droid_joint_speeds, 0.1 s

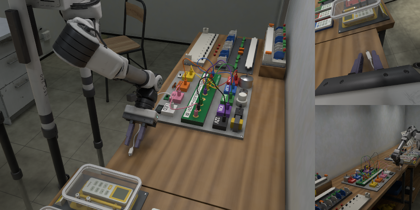R joints 67 107 -129 141 -119 102 171, 495 -220 31, -5 -76 -64, -100 7 0, 26. Torso joints 642. Base. Camera 799 -908 677, -25 80 -55, 95 30 0

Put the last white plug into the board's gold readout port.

[-0.05, -0.12, -0.15, -0.07, -0.13, -0.01, 0.06, 0.76, 0.000, 0.000, 0.000, 0.00]
